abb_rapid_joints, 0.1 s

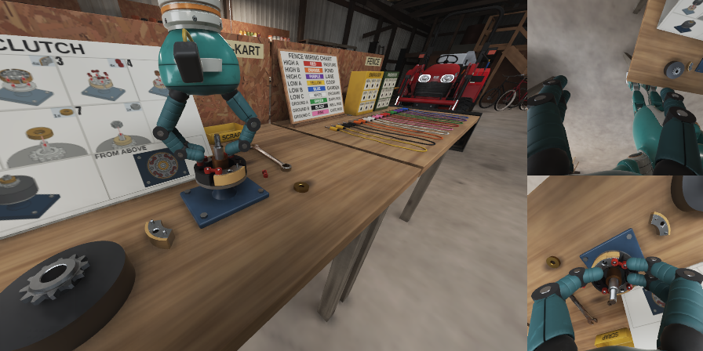R joints 84 67 -69 120 91 -87 15, 393 -189 103, -1 -1 -100, 55 84 -1, 29, tips 0 -24 129, 12 22 131, -12 23 131. L joints 131 80 -88 77 -64 115 -62, 445 356 425, 0 0 -100, 0 -100 0, 126, tips 0 75 145, 12 -74 147, -12 -74 147. Torso joints 473. Base. Head -46 30. Camera 171 -65 210, 60 -62 -50, -72 -70 0
T_ROB_R: MoveAbsJ [84.4,67.1,-69.1,120.3,91.0,-87.3,14.8], vmax, fine, tool0;
T_ROB_R: g_MoveTo 29.2;
T_ROB_R: Set_thumb [0.0,-23.8,129.4];
T_ROB_R: Set_index [11.5,21.9,130.6];
T_ROB_R: Set_middle [-11.5,23.0,131.2];
T_ROB_L: MoveAbsJ [131.2,79.6,-87.7,76.6,-64.3,114.9,-61.5], vmax, fine, tool0;
T_ROB_L: g_MoveTo 126.1;
T_ROB_L: Set_thumb [0.0,75.1,145.4];
T_ROB_L: Set_index [11.5,-74.1,146.5];
T_ROB_L: Set_middle [-11.5,-74.1,146.5];
Set_torso [473.2];
Set_base [0.0,0.0,0.0];
Set_head [-45.9,29.7];

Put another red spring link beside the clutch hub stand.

T_ROB_R: MoveAbsJ [84.5,65.8,-70.9,119.5,89.6,-85.6,24.2], vmax, fine, tool0;
T_ROB_R: g_MoveTo 29.4;
T_ROB_R: Set_thumb [0.0,-23.9,129.4];
T_ROB_R: Set_index [11.5,22.2,130.7];
T_ROB_R: Set_middle [-11.5,23.5,131.2];
T_ROB_L: MoveAbsJ [131.2,79.7,-87.7,76.7,-64.2,114.9,-61.5], vmax, fine, tool0;
Set_base [-0.1,0.0,0.0];
